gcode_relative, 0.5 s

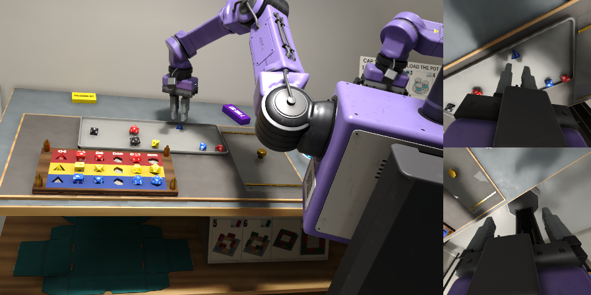R 358 19 1113, 0 0 -100, 0 -100 0, 94. L 504 510 916, -4 -13 -99, -23 -96 13, 22. Base. Camera -661 319 1519, 86 3 -50, 15 -97 19

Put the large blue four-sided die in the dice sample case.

T2 G91 G1 X0.6 Y-0.4 Z-6.5
